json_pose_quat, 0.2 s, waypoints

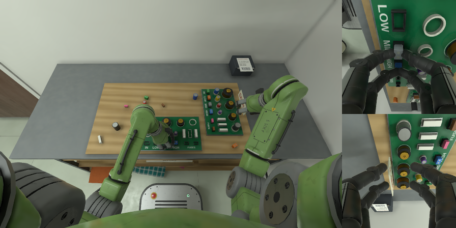R 467 -339 145, 34 0 -94, -1 100 0, 37, tips 18 -27 146, 18 26 146, -18 26 147, -18 -26 147. L 348 9 46, 1 -34 -94, 100 -1 1, 7, tips 18 10 145, 18 -13 145, -18 -5 145, -18 4 145. Base. Head 0 60. Camera 96 0 744, 50 0 -87, 0 -100 0
{"right": {"position": [0.467, -0.339, 0.145], "rotation": [0.174, -0.004, 0.985, 0.001], "gripper": 0.037, "thumb": [0.018, -0.027, 0.146], "index": [0.018, 0.026, 0.146], "middle": [-0.018, 0.026, 0.147], "ring": [-0.018, -0.026, 0.147]}, "left": {"position": [0.348, 0.009, 0.046], "rotation": [0.124, 0.701, 0.692, -0.118], "gripper": 0.007, "thumb": [0.018, 0.010, 0.145], "index": [0.018, -0.013, 0.145], "middle": [-0.018, -0.005, 0.145], "ring": [-0.018, 0.004, 0.145]}, "base": [0.000, 0.000, 0.000], "head": [0.001, 1.049]}

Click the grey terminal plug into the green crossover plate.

{"left": {"position": [0.348, 0.009, 0.041], "rotation": [0.122, 0.700, 0.693, -0.122], "gripper": 0.000, "thumb": [0.019, -0.020, 0.126], "index": [0.018, 0.030, 0.115], "middle": [-0.018, 0.034, 0.114], "ring": [-0.018, -0.034, 0.114]}}
